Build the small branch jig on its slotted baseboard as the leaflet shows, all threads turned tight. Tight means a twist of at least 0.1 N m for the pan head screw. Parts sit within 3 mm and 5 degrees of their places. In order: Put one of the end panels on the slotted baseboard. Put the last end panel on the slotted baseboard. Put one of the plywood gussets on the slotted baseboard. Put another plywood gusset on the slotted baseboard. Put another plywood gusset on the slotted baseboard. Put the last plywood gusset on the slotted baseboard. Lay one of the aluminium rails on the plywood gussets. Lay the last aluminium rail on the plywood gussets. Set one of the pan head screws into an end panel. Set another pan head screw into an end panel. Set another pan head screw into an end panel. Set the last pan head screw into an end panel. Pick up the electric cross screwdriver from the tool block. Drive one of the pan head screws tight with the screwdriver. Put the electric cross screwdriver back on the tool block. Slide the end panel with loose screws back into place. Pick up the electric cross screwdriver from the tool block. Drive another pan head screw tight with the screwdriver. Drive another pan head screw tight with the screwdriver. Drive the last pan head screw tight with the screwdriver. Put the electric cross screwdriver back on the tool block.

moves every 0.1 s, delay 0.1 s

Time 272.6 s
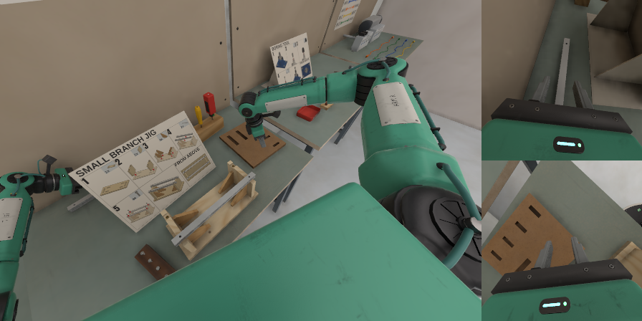C552 R530638387535594503509500400038e592551357 L352650347553564555572500431048e368614235

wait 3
L505510500
L508521502
L510526504
L508523505
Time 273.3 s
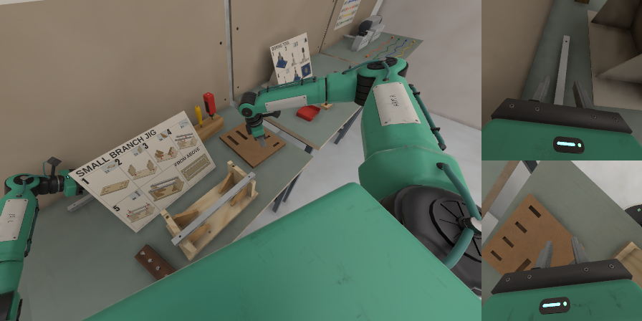C552 R530638387535594503509500400038e592551357 L354654348553564555572500431048e370615236

L508521505
L507519505500500501500
L505511503
hold
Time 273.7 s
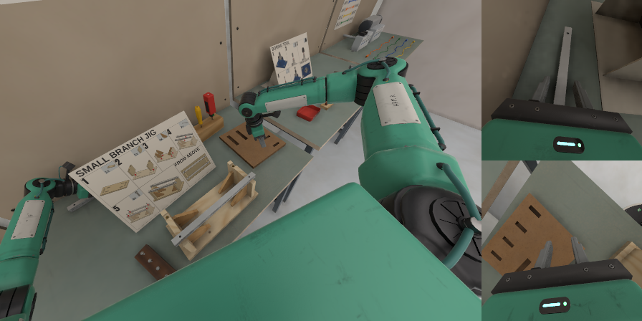C552 R529638387535594503509500400038e592551357 L357664351553564555572500431048e373617239

hold
L500499499500500500460
L501500499500500500460
L501500499501500500460
